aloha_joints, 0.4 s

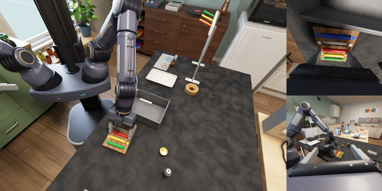R joints 14 17 5 110 68 77 46, 431 -87 285, 12 99 -7, 99 -11 10, 110. L joints 18 29 9 108 -15 24 143, 505 244 35, 33 -23 -91, 57 82 0, 86. Torso joints 446. Camera 793 257 622, -63 19 -75, 25 97 4
[0.321, 0.498, 0.156, 1.883, -0.253, 0.424, 2.496, 0.78, 0.253, 0.300, 0.080, 1.919, 1.186, 1.346, 0.807, 1.00, 0.446]

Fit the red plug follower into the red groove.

[0.321, 0.325, 0.182, 2.000, -0.220, 0.305, 2.476, 0.78, 0.253, 0.300, 0.080, 1.919, 1.186, 1.346, 0.807, 1.00, 0.446]
